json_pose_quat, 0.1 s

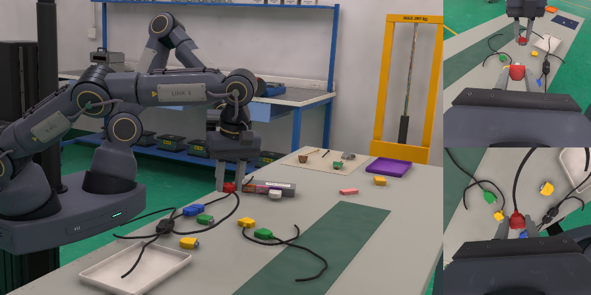R 599 -1 126, -13 8 -99, -58 -82 0, 33. L 486 156 169, 56 -67 -49, -76 -64 0, 33. Camera 1237 -935 480, -56 79 -23, 81 59 4
{"right": {"position": [0.599, -0.001, 0.126], "rotation": [0.021, -0.951, 0.301, 0.073], "gripper": 0.033}, "left": {"position": [0.486, 0.156, 0.169], "rotation": [0.214, 0.781, -0.363, 0.460], "gripper": 0.033}}

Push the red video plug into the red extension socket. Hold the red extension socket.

{"right": {"position": [0.568, 0.040, 0.128], "rotation": [0.041, -0.926, 0.360, 0.106], "gripper": 0.000}, "left": {"position": [0.492, 0.140, 0.191], "rotation": [0.259, 0.718, -0.335, 0.552], "gripper": 0.000}}
